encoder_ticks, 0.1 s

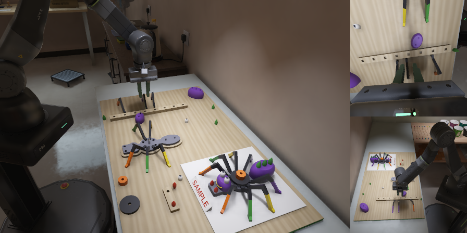R joints -45 42 96 3 41 -75, 425 279 906, -2 3 -100, -89 -46 0, 21. Torso joints 503. Base. Camera 708 -548 1399, -14 81 -57, 98 19 2
1540,2531,3140,2081,2515,1195,21,503,0,0,2048

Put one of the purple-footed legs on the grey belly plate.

1500,2540,3116,2093,2523,1209,21,503,0,0,2048
